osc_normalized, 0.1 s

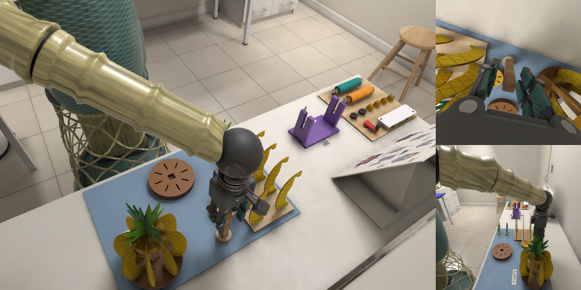R 762 220 124, -1 -1 -100, 19 -98 1, 44. Camera 1047 52 760, -59 27 -76, 36 93 5

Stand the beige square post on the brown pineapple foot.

[-0.002, -0.003, -0.013, 0.000, 0.000, 0.000, 0.22]
